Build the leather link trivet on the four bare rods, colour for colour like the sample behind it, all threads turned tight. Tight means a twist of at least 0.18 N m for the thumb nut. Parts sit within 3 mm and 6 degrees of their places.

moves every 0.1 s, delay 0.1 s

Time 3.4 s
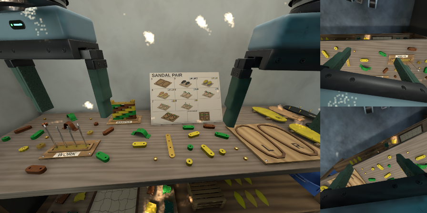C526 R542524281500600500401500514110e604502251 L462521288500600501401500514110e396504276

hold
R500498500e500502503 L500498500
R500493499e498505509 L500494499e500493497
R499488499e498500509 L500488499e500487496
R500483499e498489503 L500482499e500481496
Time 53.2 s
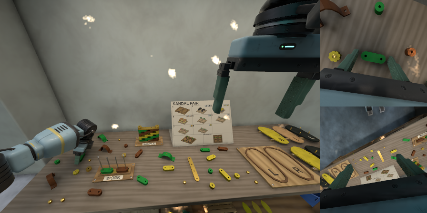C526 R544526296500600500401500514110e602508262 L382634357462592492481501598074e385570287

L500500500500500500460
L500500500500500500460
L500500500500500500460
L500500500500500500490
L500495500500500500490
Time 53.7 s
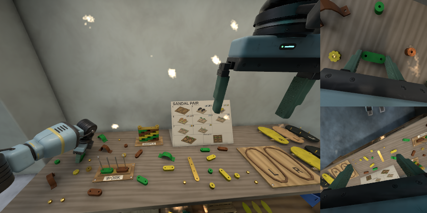C526 R544526296500600500401500514110e602508262 L382634357462592492481501598058e385570287

L500485500500500500490
L502473499
L506462496
L517457492
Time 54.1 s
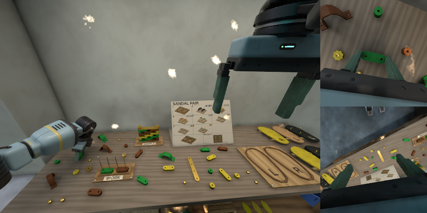C526 R544526296500600499401500514110e602508262 L382628356462592492482500598058e384567286

L530457487
L537461484500507500500
L539466483499520500500
L535474484499531500500e489489491
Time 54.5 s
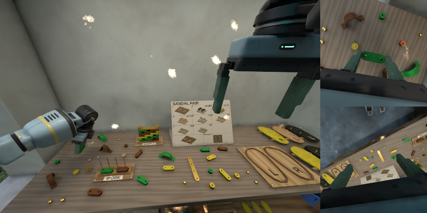C526 R544526296500600499401500514110e602508262 L395608351461592496490500599058e380560284

L531480485499537499500e487489489
L528484487499539499500e487491488
L528488488499540499500
L528490489499539499500
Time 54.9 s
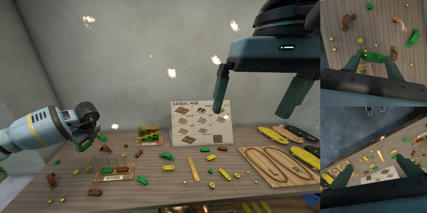C526 R544526296500600500401500514110e602508262 L409600345465592517544500590058e374557280

L527494488499539500500
L528495487499539500500
L530497486499539499500
L532499486500537499500
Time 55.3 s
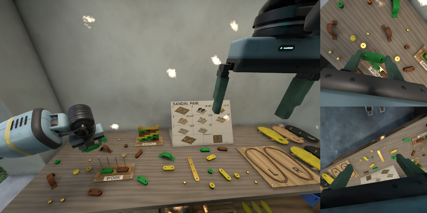C526 R544527296500600499401500514110e602508262 L421597340480592533587501550058e371556275

L532502486500533499500
L531504486500523500500e501499502
L529506487499511500500e507500509
L524507490e510502512
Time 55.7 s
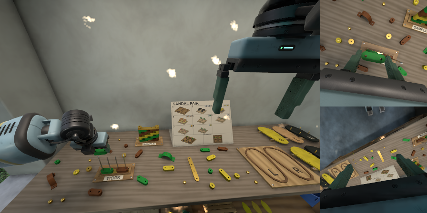C526 R544526296500600499401500514110e602508262 L435597334495592539599501511058e371556276

L518507492
L511505495
hold
hold
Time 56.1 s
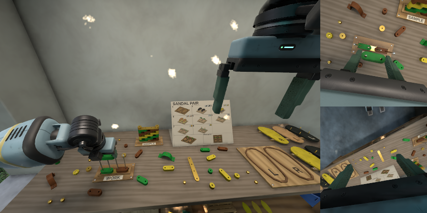C526 R544526296500600499401500514110e602508262 L442600331495592538599501510058e374557279

L500500500
hold
L500500502501500500500
L499501504
L499501505501500499500
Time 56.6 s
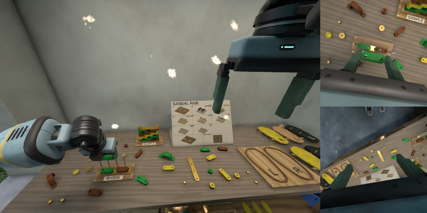C526 R544526296500600500401500514110e602508262 L442600331495592539599501510058e374557279

L499501506
L499500506501501500500
L500500506501501500500
L500501506502500499500
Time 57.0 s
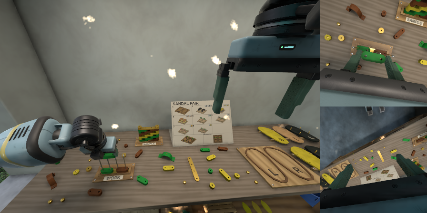C526 R544526296500600500401500514110e602508262 L441600334496592540600500509058e374558279

L499502506
L499502505
L500503503
L500503501
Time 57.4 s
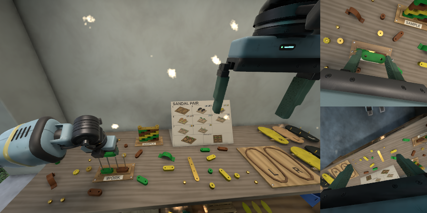C526 R544526296500600500401500514110e602508262 L441601336497591541600499510058e374558279

L500503500
L499504500
L500504500
L500503500
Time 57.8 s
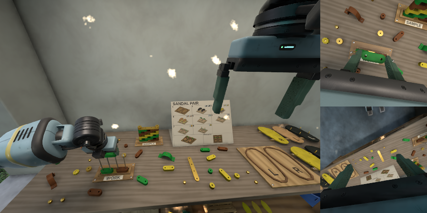C526 R544526296500600500401500514110e602508262 L441603336497591541600499510058e374559279

L500503500
L500504500
L500504500
L500503500
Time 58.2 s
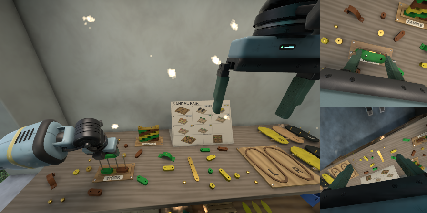C526 R544526296500600500401500514110e602508262 L441604336497591541600499510058e374560279

L500503500
L500504500
L500505500
L500506500
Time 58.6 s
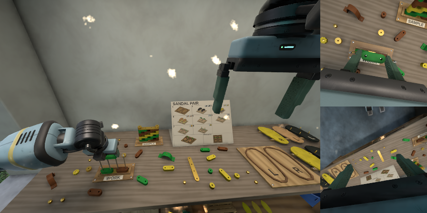C526 R544526296500600500401500514110e602508262 L441606336497591541600499510058e374560278

L500506500
L500505500
L500504500
hold
